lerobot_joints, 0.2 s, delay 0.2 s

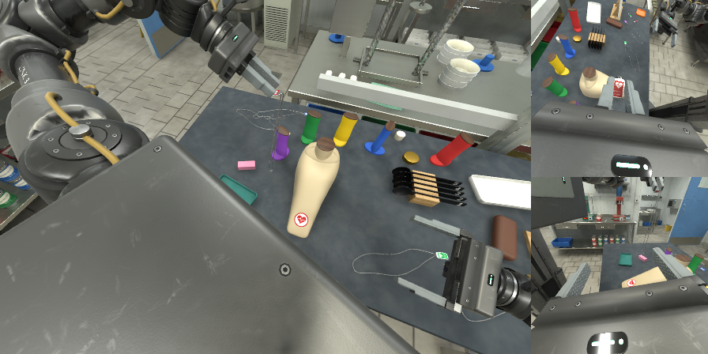R joints 29 46 -33 123 -53 34 -144, 349 -98 299, -26 96 -7, 93 27 25, 110. L joints 75 88 -50 134 -51 29 -91, 399 302 431, 31 -75 -58, -93 -37 -1, 19. Torso joints 878. Camera 101 47 699, 39 35 -85, 67 -74 0
{"right_j1.pos": 28.7, "right_j2.pos": 45.8, "right_j3.pos": -33.4, "right_j4.pos": 122.5, "right_j5.pos": -53.2, "right_j6.pos": 33.7, "right_j7.pos": -144.0, "right_grip.pos": 100, "left_j1.pos": 74.7, "left_j2.pos": 87.9, "left_j3.pos": -50.4, "left_j4.pos": 133.6, "left_j5.pos": -50.7, "left_j6.pos": 29.4, "left_j7.pos": -91.3, "left_grip.pos": 17, "t1.pos": 878.5}

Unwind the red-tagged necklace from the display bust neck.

{"right_j1.pos": 28.7, "right_j2.pos": 45.7, "right_j3.pos": -33.5, "right_j4.pos": 122.5, "right_j5.pos": -53.2, "right_j6.pos": 33.7, "right_j7.pos": -144.0, "right_grip.pos": 100, "left_j1.pos": 66.5, "left_j2.pos": 101.2, "left_j3.pos": -58.7, "left_j4.pos": 133.8, "left_j5.pos": -43.1, "left_j6.pos": 40.5, "left_j7.pos": -111.7, "left_grip.pos": 0, "t1.pos": 878.5}
